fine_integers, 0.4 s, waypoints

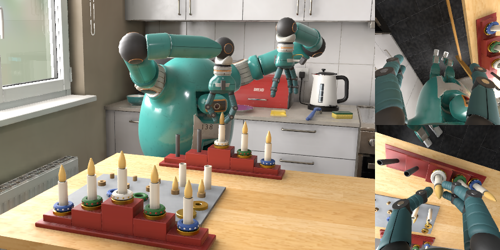R 345 -149 180, 0 0 -100, 61 79 0, 17, tips 0 -18 146, 12 17 147, -12 17 147. L 350 155 251, 1 0 -100, 19 -98 0, 126, tips 0 75 145, 12 -74 147, -12 -74 147. Base. Camera 1485 -1167 467, -78 60 -20, 61 79 1
34525,-14880,18021,-10058,-29741,32,1738,0,-1776,14584,1152,1654,14680,-1151,1690,14667,34982,15490,25062,31235,3049,204,12610,0,7515,14544,1152,-7407,14653,-1151,-7407,14653,0,0,0

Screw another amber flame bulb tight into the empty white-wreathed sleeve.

34522,-14887,18020,-12477,-28811,21,0,0,-847,14591,1152,1442,14616,-1151,945,14675,34992,15460,25069,31236,3046,206,12610,0,7515,14544,1152,-7409,14653,-1151,-7409,14653,4,-7,0
